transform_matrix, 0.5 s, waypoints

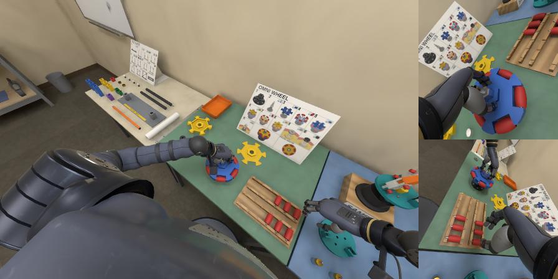R 335 -253 977, 0 0 -100, 48 88 0, 30, tips 15 24 124, 24 70 125, 7 69 125, -10 40 66, -21 39 60. L 412 119 904, 1 -1 -100, -76 65 -1, 43, tips 15 -18 124, 23 -76 126, 7 -76 125, -10 -42 56, -22 -42 51. Base. Camera 114 34 1522, 51 28 -81, 47 -88 0
right matrix: -0.880 0.475 0.003 0.335 0.475 0.880 -0.002 -0.253 -0.004 0.000 -1.000 0.977; gripper: 0.030; thumb: 0.015 0.024 0.124; index: 0.024 0.070 0.125; middle: 0.007 0.069 0.125; ring: -0.010 0.040 0.066; little: -0.021 0.039 0.060
left matrix: -0.646 -0.763 0.005 0.412 -0.763 0.646 -0.013 0.119 0.006 -0.013 -1.000 0.904; gripper: 0.043; thumb: 0.015 -0.018 0.124; index: 0.023 -0.076 0.126; middle: 0.007 -0.076 0.125; ring: -0.010 -0.042 0.056; little: -0.022 -0.042 0.051
base: 0.000 0.000 0.000

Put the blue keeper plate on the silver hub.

right matrix: -0.880 0.476 0.003 0.335 0.475 0.880 -0.002 -0.253 -0.004 -0.001 -1.000 0.977; index: 0.024 0.069 0.125; middle: 0.006 0.069 0.125
left matrix: -0.646 -0.763 0.005 0.412 -0.763 0.646 -0.014 0.119 0.007 -0.013 -1.000 0.899; gripper: 0.028; thumb: 0.018 -0.039 0.119; index: 0.023 -0.066 0.124; middle: 0.006 -0.065 0.121; ring: -0.011 -0.043 0.055
